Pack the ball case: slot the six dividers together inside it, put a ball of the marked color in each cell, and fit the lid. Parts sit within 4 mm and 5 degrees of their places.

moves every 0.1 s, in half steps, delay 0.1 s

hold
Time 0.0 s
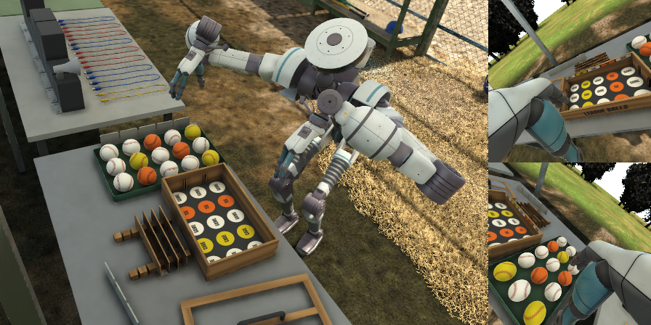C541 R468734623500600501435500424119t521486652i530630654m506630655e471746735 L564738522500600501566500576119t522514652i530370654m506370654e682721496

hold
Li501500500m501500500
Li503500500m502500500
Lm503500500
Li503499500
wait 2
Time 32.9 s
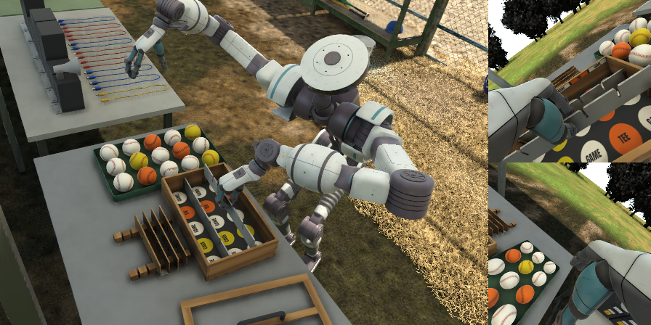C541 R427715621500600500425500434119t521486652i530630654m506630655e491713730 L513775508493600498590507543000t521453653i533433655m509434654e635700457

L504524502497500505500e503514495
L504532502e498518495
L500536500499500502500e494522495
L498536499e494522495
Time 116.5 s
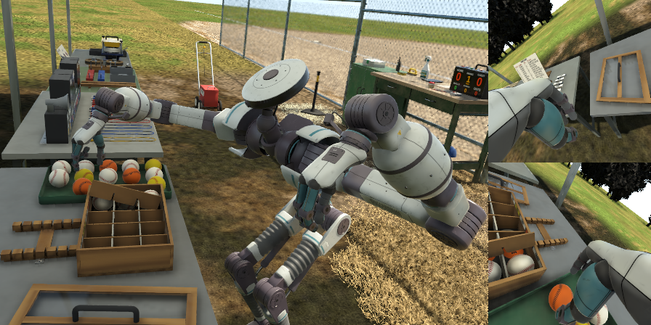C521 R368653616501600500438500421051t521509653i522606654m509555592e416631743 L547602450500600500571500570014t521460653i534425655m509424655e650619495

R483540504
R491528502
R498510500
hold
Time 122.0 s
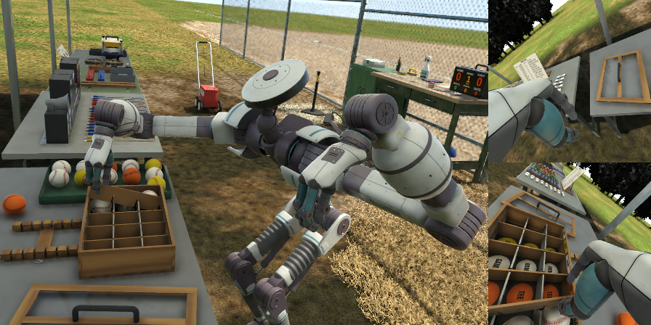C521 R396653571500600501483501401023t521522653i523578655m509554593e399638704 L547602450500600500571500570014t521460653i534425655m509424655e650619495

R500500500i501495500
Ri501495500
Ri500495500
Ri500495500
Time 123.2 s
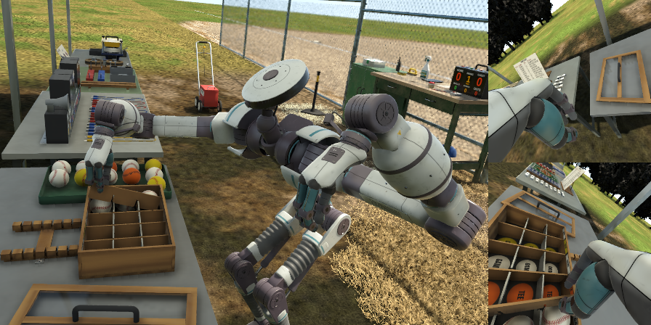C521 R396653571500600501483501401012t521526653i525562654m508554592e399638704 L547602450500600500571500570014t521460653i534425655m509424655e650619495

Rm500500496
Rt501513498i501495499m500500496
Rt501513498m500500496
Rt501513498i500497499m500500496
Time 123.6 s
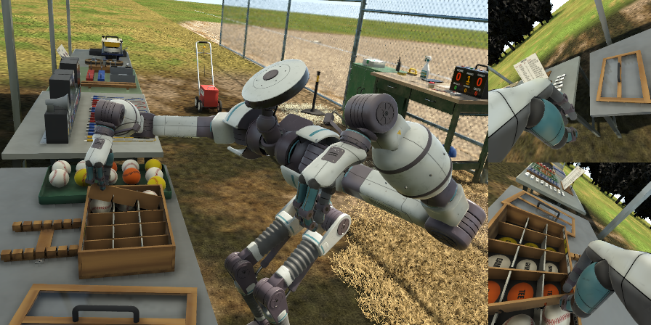C521 R396653572500600501483501401004t521530653i527554651m509554587e399638705 L547602451500600500571500570014t521460653i534425655m509424655e650619495

Rm500500496
Ri500498499m500500496
Rt501513497m500500496
Rm500501497
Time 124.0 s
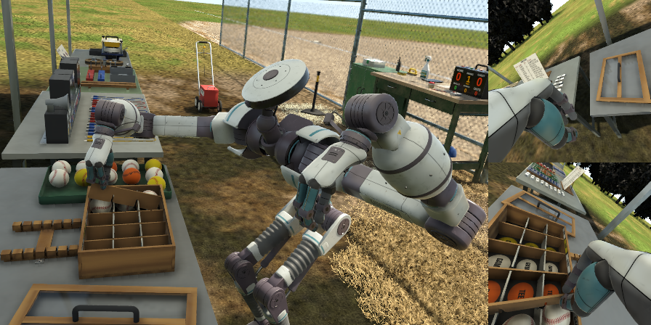C521 R396653572500600501483501401002t521530653i527551650m509554582e399638705 L547601451500600500571500570014t521460653i534425655m509424655e650619495

Rm500501498
hold
Rm500501499
hold
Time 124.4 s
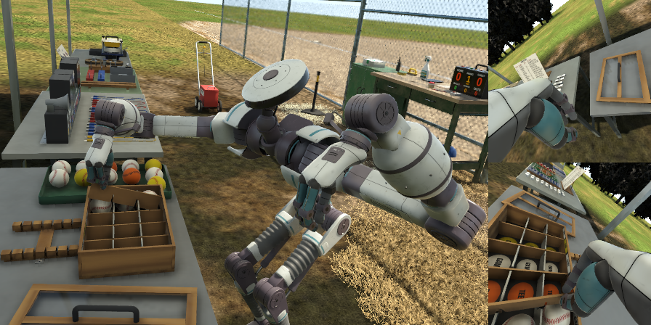C521 R396653572500600501483501401002t521531653i527551650m509555579e399638705 L547601451500600500571500570014t521460653i534425655m509424655e650619495

hold
hold
hold
hold
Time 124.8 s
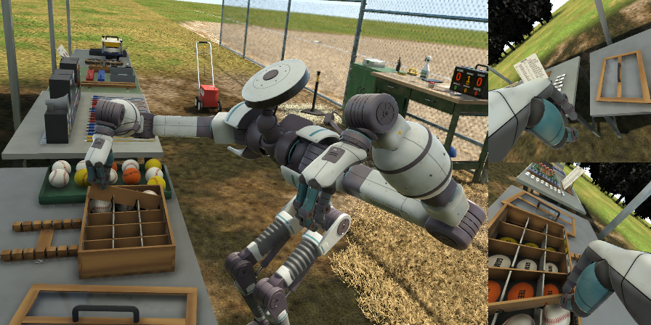C521 R396653572500600501483501401002t521531653i527551650m509556579e399638705 L547601451500600500571500570014t521460653i534425655m509424655e650619495

hold
hold
hold
hold
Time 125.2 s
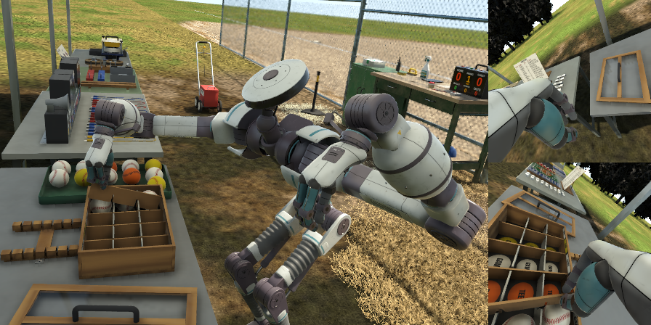C521 R396653572500600501483501401002t521531653i527551650m509556579e399638705 L547601451500600500571500570014t521460653i534425655m509424655e650619495

hold
hold
hold
hold
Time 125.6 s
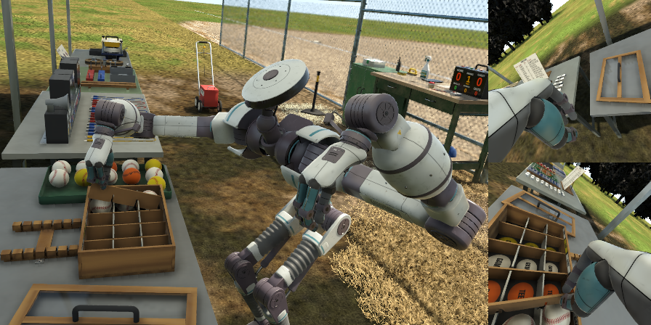C521 R396653572500600501483501401002t521531653i527551650m509556579e399638705 L547601451500600500571500570014t521460653i534425655m509424655e650619495

hold
hold
hold
hold
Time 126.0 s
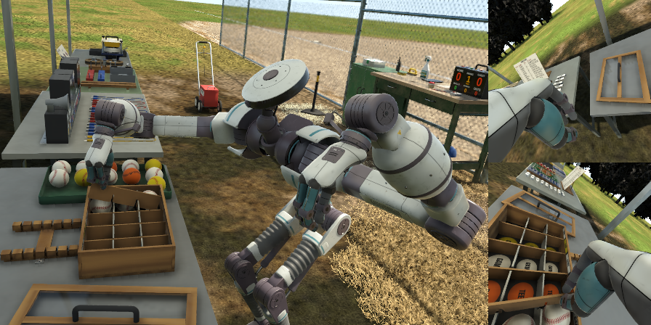C521 R396653572500600501483501401002t521531653i527551650m509556579e399638705 L547601451500600500571500570014t521460653i534425655m509424655e650619495

hold
hold
hold
hold
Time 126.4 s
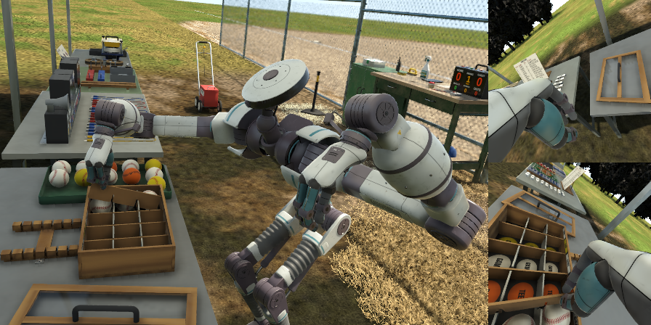C521 R396653572500600501483501401002t521531653i527551650m509556579e399638705 L547601451500600500571500570014t521460653i534425655m509424655e650619495

hold
hold
hold
hold
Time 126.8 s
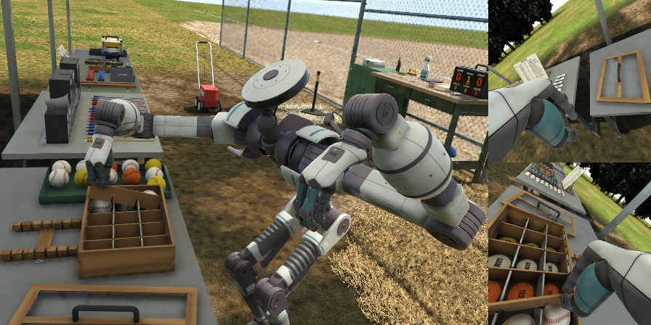C521 R396653572500600501483501401002t521531653i527551650m509556579e399638705 L547601451500600500571500570014t521460653i534425655m509424655e650619495

Rt502512498
hold
hold
hold
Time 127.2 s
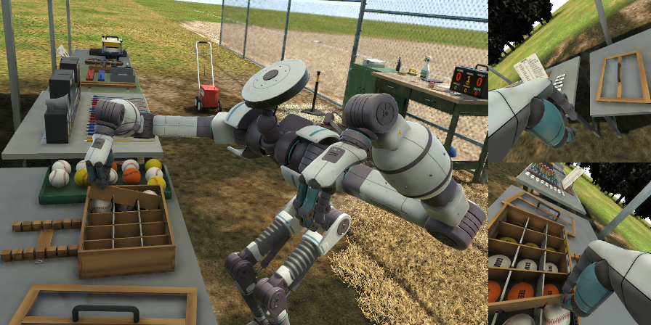C521 R396653572500600501483501401003t521531653i527551650m509556579e399638704 L547601451500600500571500570014t521460653i534425655m509424655e650619495

hold
hold
hold
hold
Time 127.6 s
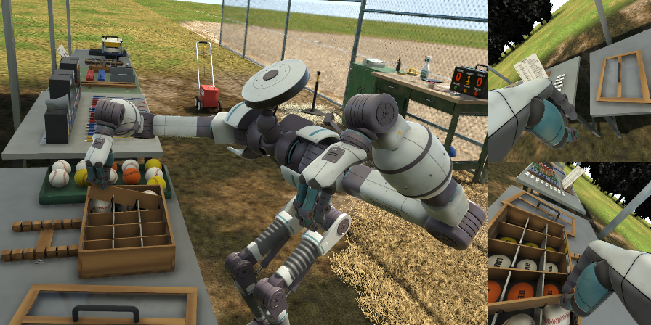C521 R396653572500600501483501401003t521531653i527551650m509556579e399638704 L547601451500600500571500570014t521460653i534425655m509424655e650619495

hold
hold
hold
hold
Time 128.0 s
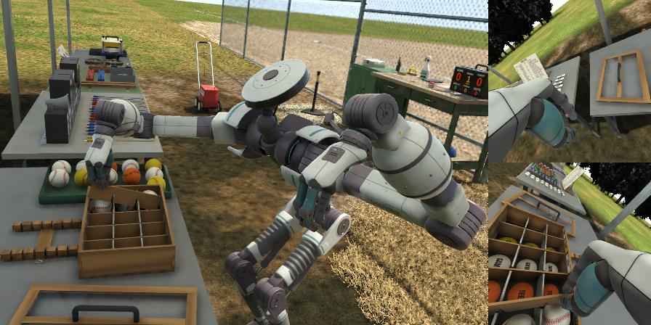C521 R396653572500600501483501401003t521531653i527551650m509556579e399638704 L547602451500600500571500570014t521460653i534425655m509424655e650619495

hold
hold
hold
hold
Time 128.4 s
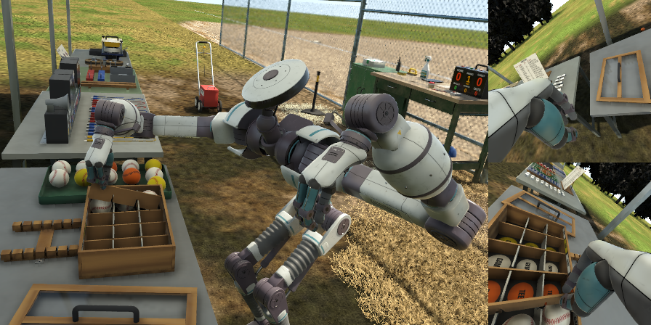C521 R396653572500600501483501401003t521531653i527551650m509556579e399638704 L547601451500600500571500570014t521460653i534425655m509424655e650619495

hold
hold
hold
hold
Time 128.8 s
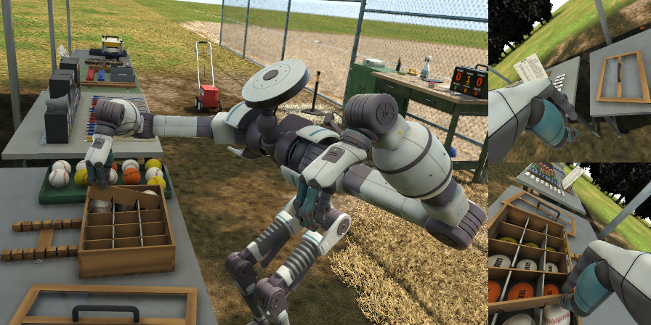C521 R396653572500600501483501401003t521531653i527551650m509556579e399638704 L547601451500600500571500570014t521460653i534425655m509424655e650619495

hold
hold
hold
hold
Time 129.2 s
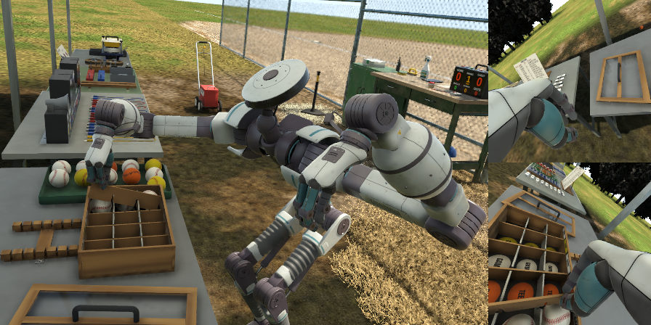C521 R396653572500600501483501401003t521531653i527551650m509556579e399638704 L547601451500600500571500570014t521460653i534425655m509424655e650619495

hold
hold
hold
hold
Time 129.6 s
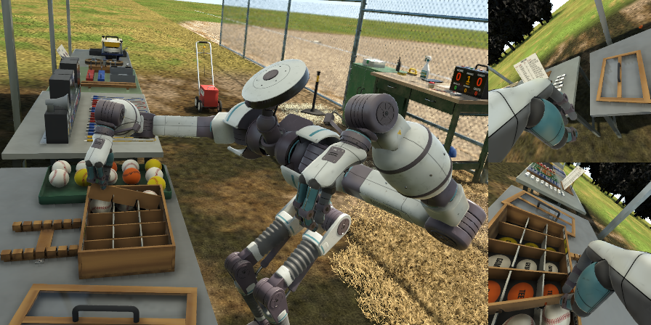C521 R396653572500600501483501401003t521531653i527551650m509556579e399638704 L547601451500600500571500570014t521460653i534425655m509424655e650619495

hold
hold
hold
hold
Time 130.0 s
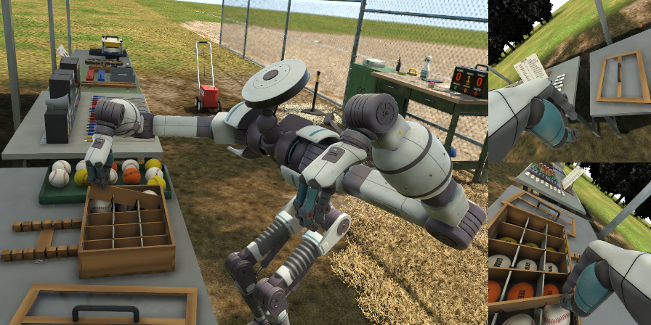C521 R396653572500600501483501401003t521531653i527551650m509556579e399638704 L547601451500600500571500570014t521460653i534425655m509424655e650619495

hold
hold
hold
hold
